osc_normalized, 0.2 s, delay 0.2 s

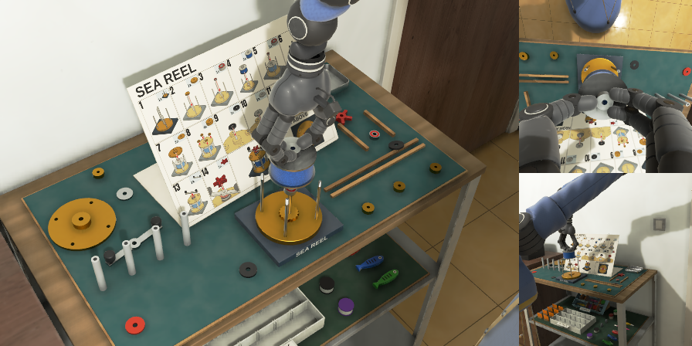R 621 -46 211, 1 10 -100, 16 98 10, 15, tips 0 -24 159, 15 15 161, -15 14 160. Base. Camera 54 594 1039, 49 -49 -72, -70 -72 1

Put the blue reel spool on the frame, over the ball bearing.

[0.000, -0.002, -0.087, 0.000, 0.000, 0.000, 0.99, 0.000, 0.023, -0.009, 0.000, -0.019, -0.013, 0.000, -0.011, -0.002, 0.000, 0.000, 0.000]
